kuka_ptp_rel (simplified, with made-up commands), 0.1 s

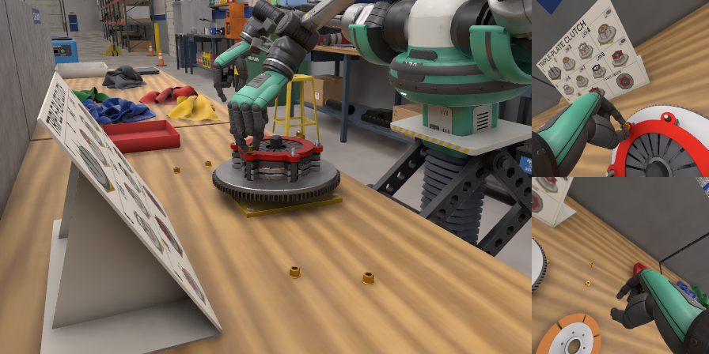R joints 132 85 -119 133 64 -73 61, 450 -292 160, -1 0 -100, 99 -17 -1, 10, tips 15 29 125, 15 64 125, 7 44 75, -10 40 67, -22 39 60. L joints 132 19 -127 108 76 -64 107, 520 41 122, -1 -2 -100, -96 -29 1, 2, tips 15 -34 124, 16 -57 125, 7 -45 63, -10 -43 56, -22 -42 51. Torso joints 228. Base. Camera 797 820 342, -35 -88 -32, -93 37 -1

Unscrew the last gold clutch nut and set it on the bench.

R: PTP_REL {A1 -0.36, A2 -0.24, A3 -0.31, A4 -0.14, A5 -0.36, A6 0.34, A7 0.27}
R: GRIP(9.8)
L: PTP_REL {A1 -4.81, A2 -1.99, A3 3.80, A4 -5.16, A5 1.68, A6 -8.73, A7 6.84}
L: GRIP(0.0)
SET_torso({t1 2.2})
